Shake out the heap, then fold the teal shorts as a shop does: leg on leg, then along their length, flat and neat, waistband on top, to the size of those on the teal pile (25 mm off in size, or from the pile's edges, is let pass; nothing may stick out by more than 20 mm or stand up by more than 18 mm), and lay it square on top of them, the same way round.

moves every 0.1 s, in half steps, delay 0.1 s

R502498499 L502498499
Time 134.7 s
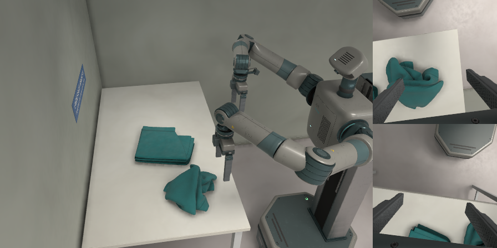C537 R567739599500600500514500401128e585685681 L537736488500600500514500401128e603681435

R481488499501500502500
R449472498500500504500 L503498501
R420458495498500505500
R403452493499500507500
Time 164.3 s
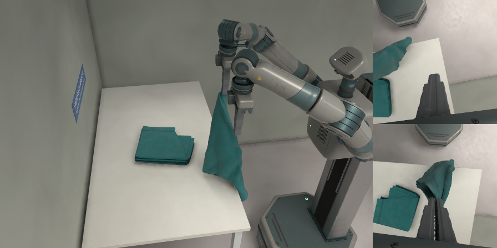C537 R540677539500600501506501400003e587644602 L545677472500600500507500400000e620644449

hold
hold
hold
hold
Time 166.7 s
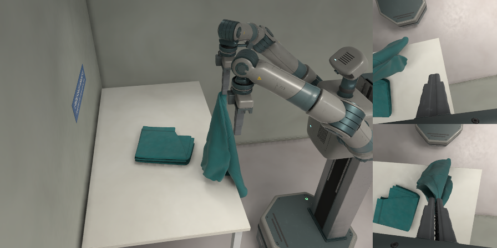C537 R540677539500600501506501400003e587644602 L545677472500600500507500400000e620644449

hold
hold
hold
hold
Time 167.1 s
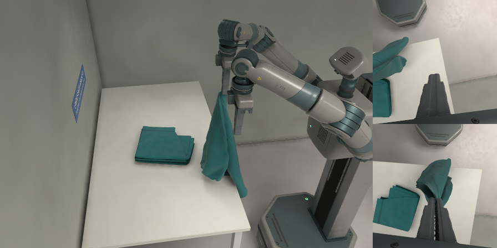C537 R540677539500600501506501400003e587644602 L545677472500600500507500400000e620644449

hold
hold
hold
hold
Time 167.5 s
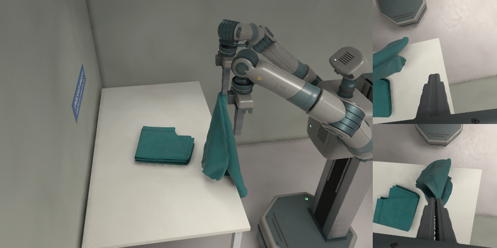C537 R540677539500600501506501400003e587644602 L545677472500600500507500400000e620644449

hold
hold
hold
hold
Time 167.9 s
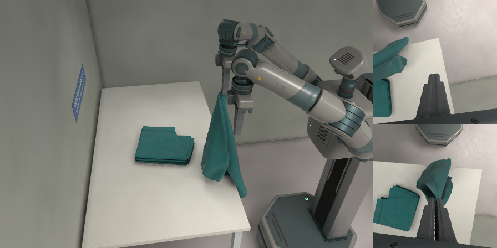C537 R540677539500600501506501400003e587644602 L545677472500600500507500400000e620644449

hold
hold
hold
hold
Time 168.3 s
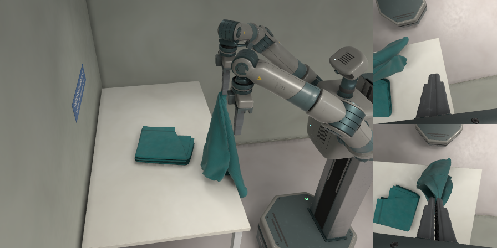C537 R540677539500600501506501400003e587644602 L545677472500600500507500400000e620644449

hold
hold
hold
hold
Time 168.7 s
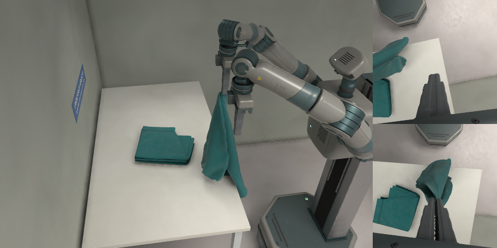C537 R540677539500600501506501400003e587644602 L545677472500600500507500400000e620644449

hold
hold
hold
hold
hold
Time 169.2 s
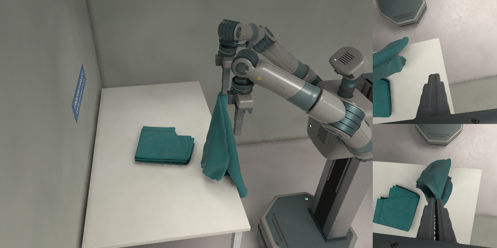C537 R540677539500600501506501400003e587644602 L545677472500600500507500400000e620644449

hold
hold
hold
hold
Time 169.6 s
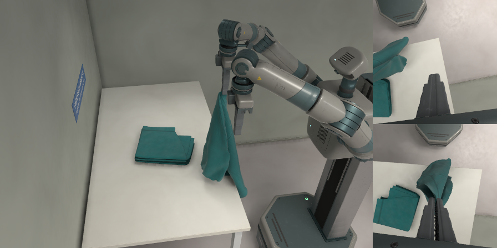C537 R540677539500600501506501400003e587644602 L545677472500600500507500400000e620644449

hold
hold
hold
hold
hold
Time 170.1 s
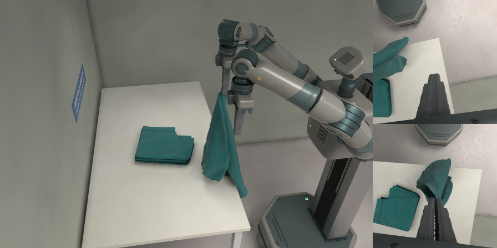C537 R540677539500600501506501400003e587644602 L545677472500600500507500400000e620644449

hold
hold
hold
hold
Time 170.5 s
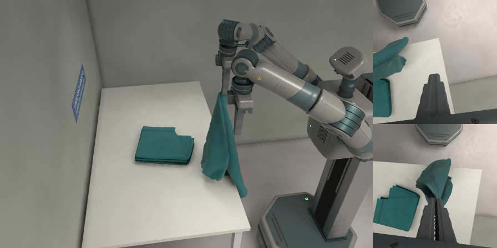C537 R540677539500600501506501400003e587644602 L545677472500600500507500400000e620644449

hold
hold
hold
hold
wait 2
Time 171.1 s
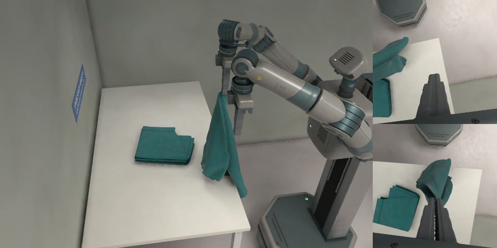C537 R540677539500600501506501400003e587644602 L545677472500600500507500400000e620644449

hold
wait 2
R502496504
R502490504e498498492 L502492504e493496504
R502478504e496486493 L502480504e493486504
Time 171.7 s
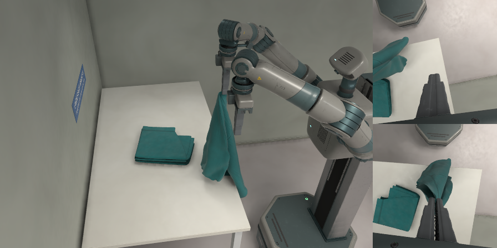C537 R540677539500600501506501400003e587644602 L545677472500600500507500400000e620644449

R504464503e497470495 L504464503e493470504
R505448504e498458492 L504448503e492456506
R505436504e500450487 L504436503e492448511
R505432504e501448486 L505432504e490446512
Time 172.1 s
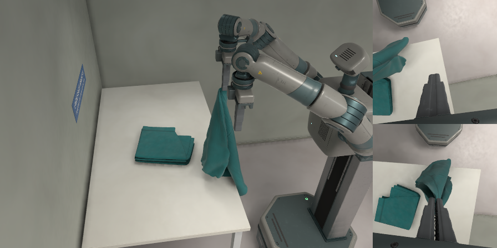C537 R540671539500600501506501400003e587640602 L545671471500600500507500400000e620639449

R504436503e500450487 L503438505e491448509
R502442504e497450490 L502442504e490450507
R502444504e498452492 L502444504e491450505
R502446504e496452493 L502446504e493450504
